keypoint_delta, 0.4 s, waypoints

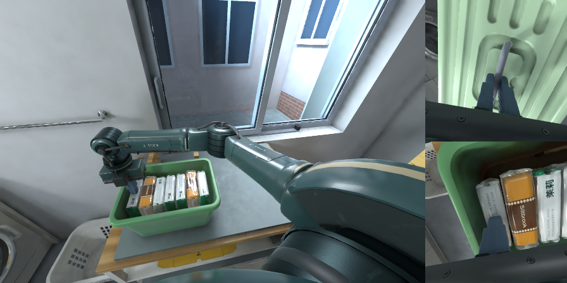R -274 425 304, -1 100 0, 98 1 18, 0. L -602 309 -103, -20 97 14, 79 24 -56, 9. Base. Camera 609, 0 58 81, 100 0 0

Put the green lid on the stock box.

R505489500498500499507500501 L500499500493499506507503495 B500500500
